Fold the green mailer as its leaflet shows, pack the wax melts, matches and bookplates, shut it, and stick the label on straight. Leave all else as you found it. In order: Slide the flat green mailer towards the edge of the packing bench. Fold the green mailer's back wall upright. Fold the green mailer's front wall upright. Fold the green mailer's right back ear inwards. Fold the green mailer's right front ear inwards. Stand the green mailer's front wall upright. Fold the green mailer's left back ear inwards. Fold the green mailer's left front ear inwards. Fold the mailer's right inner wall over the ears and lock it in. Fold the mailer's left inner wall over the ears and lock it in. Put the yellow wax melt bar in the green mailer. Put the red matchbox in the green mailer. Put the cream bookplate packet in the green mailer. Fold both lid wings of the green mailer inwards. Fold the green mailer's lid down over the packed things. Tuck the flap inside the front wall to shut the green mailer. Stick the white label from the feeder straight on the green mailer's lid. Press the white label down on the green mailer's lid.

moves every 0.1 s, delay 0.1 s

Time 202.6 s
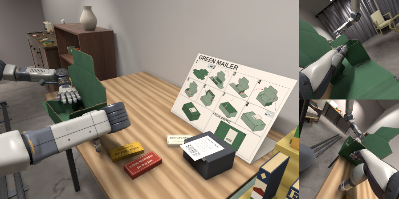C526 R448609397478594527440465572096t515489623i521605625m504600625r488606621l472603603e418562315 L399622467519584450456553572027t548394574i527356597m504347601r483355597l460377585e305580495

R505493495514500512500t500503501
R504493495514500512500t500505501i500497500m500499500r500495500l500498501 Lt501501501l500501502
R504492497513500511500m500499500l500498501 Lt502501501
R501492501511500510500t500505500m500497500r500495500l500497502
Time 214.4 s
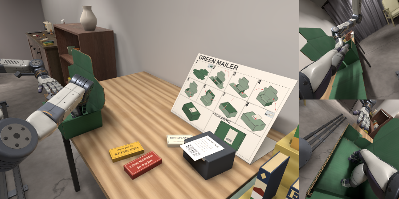C526 R422620440500600501447499585069t515504624i521589626m504588625r487590621l473588610e421574342 L372614479529588463438547563029t556396574i527356597m505347601r483355597l461379587e272571501

Rm498505501 L448509514504483500500t501501500
Ri499502499 L449515511503484500500
L450521508502484500500t500500501
L453523506501485500500
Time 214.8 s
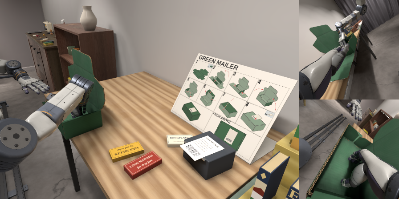C526 R421620440500600501447499585069t515504624i521589626m504588625r487590621l473588610e421574342 L352617485537590476425544549030t556396574i527356597m505347601r483355597l461379587e246558496

L457523504500487501500e468487470
Rm499506502 L466520503499490501500e477493474
L477515502500493501500
Rt501501500i501500500 L488509502500496500500
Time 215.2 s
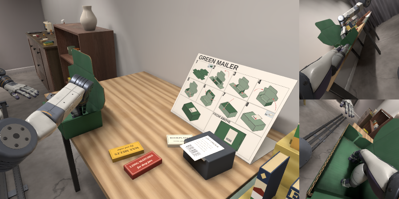C526 R421620440501600501447499585070t515504624i520590625m504588625r487590621l473588610e421574342 L336625487541590482418544535030t556396575i527356597m505347601r483355597l461379587e232553484

L496503501
Rm498507502
L501501501500500501500
Ri500499500
